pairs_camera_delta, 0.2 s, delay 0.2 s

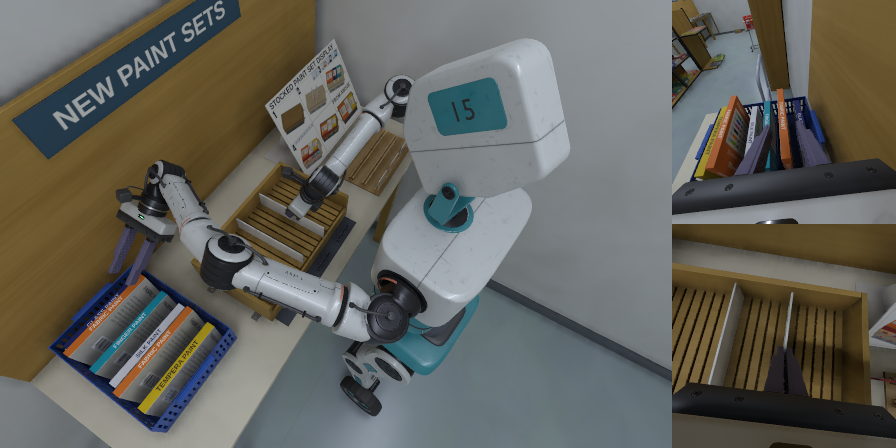R -140 -37 1143, -43 27 86, 50 -72 47, 3. L -502 118 873, -45 89 11, -86 -47 23, 45. Base. Camera 1057, 5 -52 -85

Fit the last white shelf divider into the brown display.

R: position x=-4 y=+0 z=+5 rotation rx=+0.1 ry=+0.1 rz=+0.1 grip=-3 | L: position x=+0 y=+0 z=+0 | base forward=+0 left=+0 turn_left=+0.0
